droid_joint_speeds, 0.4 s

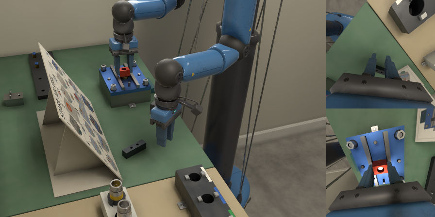R joints -29 -14 118 0 -104 126, 313 -89 960, 0 0 -100, 99 -13 0, 38. L joints 20 -9 111 0 -103 -80, 362 320 952, 0 0 -100, 86 50 0, 27. Torso joints 841. Base. Camera 829 1117 1711, -41 -71 -58, -88 47 4

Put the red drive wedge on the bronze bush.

[0.01, 0.00, -0.05, 0.00, 0.05, -0.01, 0.72, 0.00, 0.00, 0.00, 0.00, 0.00, 0.00, 0.72, 0.000, 0.000, 0.000, 0.000]
